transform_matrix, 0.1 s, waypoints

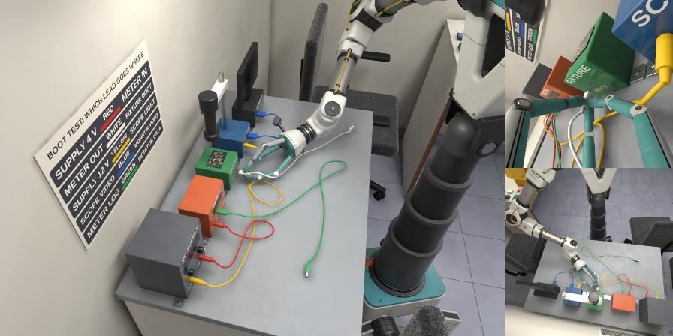R 514 -161 835, 89 42 -20, -17 -10 -98, 1, tips 0 -12 197, 3 2 200, -3 2 200. Base. Camera 624 592 1635, -12 -69 -71, -99 16 0
matrix: 0.431 -0.173 0.886 0.514 -0.902 -0.100 0.420 -0.161 0.016 -0.980 -0.199 0.835; gripper: 0.001; thumb: 0.000 -0.012 0.197; index: 0.003 0.002 0.200; middle: -0.003 0.002 0.200
base: 0.000 0.000 0.000

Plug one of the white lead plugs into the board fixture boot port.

matrix: 0.435 -0.162 0.886 0.520 -0.900 -0.101 0.424 -0.164 0.021 -0.982 -0.190 0.835; gripper: 0.051; thumb: 0.000 0.014 0.186; index: -0.036 -0.021 0.175; middle: 0.035 -0.020 0.176
